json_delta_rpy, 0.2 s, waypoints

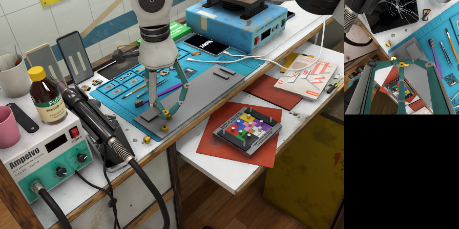R 705 115 827, 0 0 -100, 43 -90 0, 12, tips 0 -12 199, 11 7 199, -11 7 199. Base. Camera 235 498 1339, 57 -49 -65, -70 -71 -8

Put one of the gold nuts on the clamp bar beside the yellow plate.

{"arm": {"position": {"x": -22.0, "y": -52.7, "z": 3.9}, "rotation": {"roll": 0.1, "pitch": 0.0, "yaw": 20.0}, "grip": 0.00, "thumb": {"thumb_x": 0.0, "thumb_y": 9.8, "thumb_z": -3.3}, "index": {"index_x": -12.3, "index_y": -7.8, "index_z": -5.1}, "middle": {"middle_x": 11.0, "middle_y": -7.6, "middle_z": -4.8}}, "base": {"forward": 0.0, "left": -0.1, "turn_left": 0.0}}
